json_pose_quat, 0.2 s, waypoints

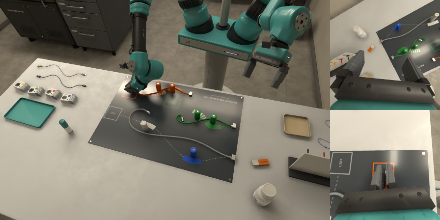R 718 -227 26, 25 -66 -71, -94 -35 0, 9. L 665 326 274, 70 -10 -71, -39 -88 -26, 94. Camera 1235 320 801, -49 -33 -80, -47 88 -8
{"right": {"position": [0.718, -0.227, 0.026], "rotation": [0.219, 0.758, -0.527, 0.315], "gripper": 0.009}, "left": {"position": [0.665, 0.326, 0.274], "rotation": [0.044, -0.892, 0.238, -0.381], "gripper": 0.094}}

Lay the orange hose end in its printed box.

{"right": {"position": [0.717, -0.227, 0.025], "rotation": [0.219, 0.756, -0.527, 0.320], "gripper": 0.031}}
